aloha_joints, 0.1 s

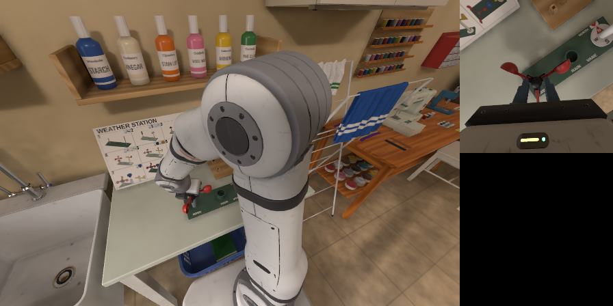R joints -29 6 136 -40 31 90, 433 119 113, 35 -19 -92, -46 -89 0, 30. Torso joints 500. Base. Camera 3 120 660, 71 -27 -65, -36 -93 0
[-0.501, 0.096, 2.378, -0.703, 0.541, 1.568, 0.28, 0.500, 0.000, 0.000, 0.000]

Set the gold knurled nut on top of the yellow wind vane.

[-0.511, 0.074, 2.378, -0.681, 0.562, 1.552, 0.28, 0.500, 0.000, 0.000, 0.000]
